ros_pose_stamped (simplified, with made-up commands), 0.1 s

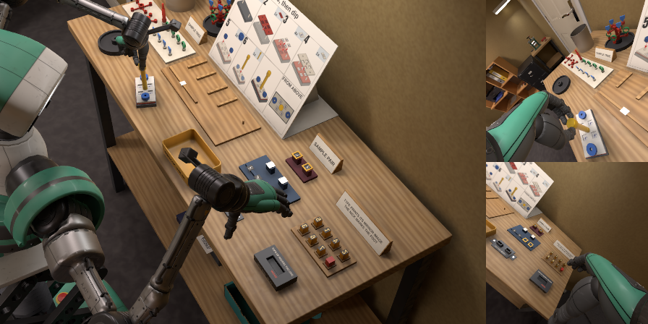R 363 -473 261, 0 0 -100, 100 0 0, 96, tips 15 -12 123, 21 106 124, 4 106 125, -13 107 122, -28 104 102. L 516 223 118, 0 1 -100, -31 -95 0, 12, tips 15 -32 124, 23 -61 126, 6 -58 124, -10 -42 59, -22 -41 54. Base. Camera -128 -1064 1292, 41 52 -75, 79 -61 1
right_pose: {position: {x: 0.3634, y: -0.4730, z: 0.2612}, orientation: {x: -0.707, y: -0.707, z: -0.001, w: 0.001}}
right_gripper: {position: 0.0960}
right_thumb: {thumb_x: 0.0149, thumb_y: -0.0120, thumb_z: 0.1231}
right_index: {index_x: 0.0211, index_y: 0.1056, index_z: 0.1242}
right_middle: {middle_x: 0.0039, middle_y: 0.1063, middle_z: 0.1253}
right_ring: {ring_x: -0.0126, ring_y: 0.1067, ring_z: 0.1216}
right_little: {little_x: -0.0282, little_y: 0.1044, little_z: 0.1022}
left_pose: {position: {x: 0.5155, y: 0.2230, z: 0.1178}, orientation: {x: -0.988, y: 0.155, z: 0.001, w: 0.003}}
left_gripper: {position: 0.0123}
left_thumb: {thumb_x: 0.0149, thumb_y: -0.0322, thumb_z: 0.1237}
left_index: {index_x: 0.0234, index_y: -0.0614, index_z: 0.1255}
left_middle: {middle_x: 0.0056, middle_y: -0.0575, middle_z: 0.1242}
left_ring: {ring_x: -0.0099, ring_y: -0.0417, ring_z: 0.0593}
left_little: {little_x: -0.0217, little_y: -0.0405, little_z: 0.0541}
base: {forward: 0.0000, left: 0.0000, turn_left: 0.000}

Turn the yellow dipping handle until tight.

right_pose: {position: {x: 0.3649, y: -0.4718, z: 0.2615}, orientation: {x: -0.707, y: -0.707, z: 0.000, w: 0.000}}
left_pose: {position: {x: 0.5173, y: 0.2261, z: 0.1114}, orientation: {x: -0.914, y: 0.405, z: 0.004, w: 0.000}}
left_gripper: {position: 0.0000}
left_thumb: {thumb_x: 0.0179, thumb_y: -0.0516, thumb_z: 0.1168}
left_index: {index_x: 0.0215, index_y: -0.0498, index_z: 0.1214}
left_middle: {middle_x: 0.0056, middle_y: -0.0527, middle_z: 0.1223}
left_ring: {ring_x: -0.0100, ring_y: -0.0422, ring_z: 0.0583}
left_little: {little_x: -0.0216, little_y: -0.0405, little_z: 0.0531}
base: {forward: 0.0001, left: 0.0000, turn_left: 0.000}
